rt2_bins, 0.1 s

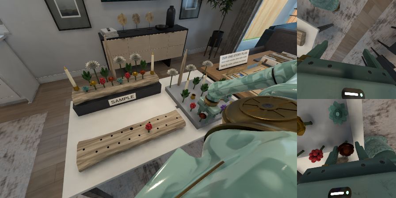R 189 -579 50, 0 0 -100, -94 35 0, 51. L 326 424 309, 0 0 -100, 0 100 0, 110. Base. Head -43 44. Camera 106 -56 606, 52 -49 -70, -68 -73 0

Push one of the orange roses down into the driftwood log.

0 128 128 128 128 128 128 163 128 128 128 128 128 128 0 128 128 128 128 128
